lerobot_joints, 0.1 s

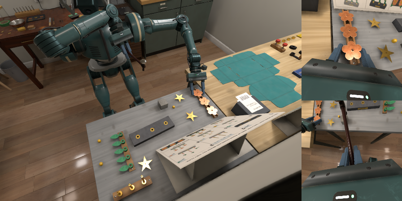R joints 119 -1 -74 116 -90 98 103, 286 93 233, 52 15 -84, 27 -96 -1, 13. L joints 27 87 -44 104 -94 21 -4, 518 425 16, 77 -24 -60, -31 -95 -1, 56. Torso joints 288. Base. Camera 934 -53 694, -56 23 -79, 40 92 -2
{"right_j1.pos": 118.7, "right_j2.pos": -1.1, "right_j3.pos": -73.8, "right_j4.pos": 116.0, "right_j5.pos": -89.5, "right_j6.pos": 98.0, "right_j7.pos": 103.2, "right_grip.pos": 12, "left_j1.pos": 27.2, "left_j2.pos": 87.1, "left_j3.pos": -44.0, "left_j4.pos": 103.8, "left_j5.pos": -93.8, "left_j6.pos": 20.9, "left_j7.pos": -3.9, "left_grip.pos": 51, "t1.pos": 287.6, "forward.pos": 0.0, "left.pos": 0.0, "turn_left.pos": 0.0}

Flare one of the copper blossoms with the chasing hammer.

{"right_j1.pos": 118.8, "right_j2.pos": -1.1, "right_j3.pos": -73.8, "right_j4.pos": 116.1, "right_j5.pos": -89.7, "right_j6.pos": 98.1, "right_j7.pos": 103.3, "right_grip.pos": 0, "left_j1.pos": 27.2, "left_j2.pos": 87.2, "left_j3.pos": -43.9, "left_j4.pos": 103.9, "left_j5.pos": -93.9, "left_j6.pos": 21.0, "left_j7.pos": -3.7, "left_grip.pos": 41, "t1.pos": 287.7, "forward.pos": 0.0, "left.pos": -0.1, "turn_left.pos": 0.0}
